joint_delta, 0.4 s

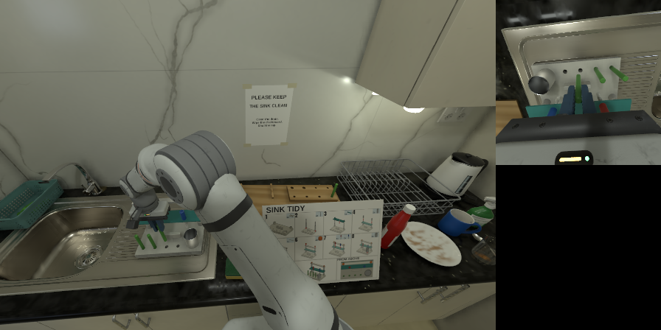R joints -48 37 92 -1 51 50, 450 436 1029, 1 0 -100, 1 100 0, 11. Torso joints 589. Base. Camera 10 144 1634, 79 -6 -61, -8 -100 0

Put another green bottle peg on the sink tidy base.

R496512497501490498489 B500500500
